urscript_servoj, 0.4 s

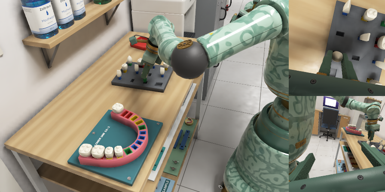R joints 10 46 -24 124 -79 72 -122, 305 -84 136, -18 98 -10, 89 20 41, 110. L joints 69 64 -71 111 -152 92 42, 519 353 63, 33 12 -94, 36 -93 1, 22. Torso joints 267. Camera -36 970 589, 54 -58 -61, -77 -64 -7
servoj([0.1712, 0.8106, -0.4250, 2.1670, -1.3845, 1.2586, -2.1362]) # right
rq_move(0) # right
servoj([1.2095, 1.1226, -1.2467, 1.9342, -2.6524, 1.6037, 0.7253]) # left
rq_move(204) # left
set_torso([0.267])

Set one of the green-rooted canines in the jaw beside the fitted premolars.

servoj([0.1714, 0.8102, -0.4257, 2.1680, -1.3858, 1.2576, -2.1347]) # right
servoj([1.3048, 1.2674, -1.1862, 2.0426, -2.5799, 1.7496, 0.6876]) # left
rq_move(254) # left
